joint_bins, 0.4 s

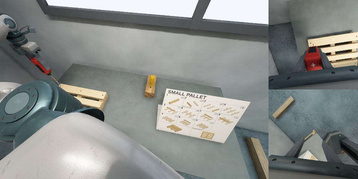R joints 118 89 -107 116 -84 100 -38, 418 -541 343, 0 0 -100, -91 40 0, 73. L joints 99 121 -92 93 86 -97 -4, 163 810 274, 0 -1 -100, 41 -91 1, 42. Torso joints 774. Base. Head 37 54. Camera 110 46 729, 47 36 -81, 61 -80 0

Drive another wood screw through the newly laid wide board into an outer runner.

128 128 128 128 128 128 128 145 132 128 127 125 125 125 125 63 128 128 128 128 128 128
